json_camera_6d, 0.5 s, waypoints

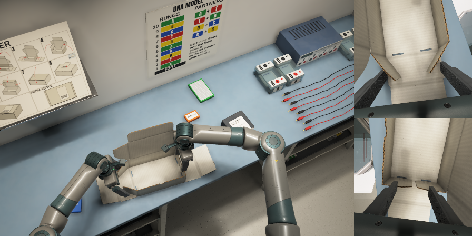R 19 193 1762, -5 52 85, -32 -82 48, 74. L -245 280 1744, 27 41 87, 32 82 -48, 127. Base. Camera 1685, 5 -52 -85
{"right": {"position": [0.019, 0.193, 1.762], "rotation": [-0.948, 0.247, -0.202, -0.316, -0.819, 0.480], "gripper": 0.074}, "left": {"position": [-0.245, 0.280, 1.744], "rotation": [0.910, -0.406, -0.087, 0.317, 0.815, -0.484], "gripper": 0.127}, "base": [0.000, 0.000, 0.000]}

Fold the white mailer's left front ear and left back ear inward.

{"right": {"position": [0.018, 0.196, 1.767], "rotation": [-0.948, 0.248, -0.201, -0.317, -0.815, 0.485], "gripper": 0.074}, "left": {"position": [-0.202, 0.275, 1.759], "rotation": [0.927, -0.374, -0.023, 0.317, 0.817, -0.482], "gripper": 0.053}, "base": [0.000, 0.000, 0.000]}
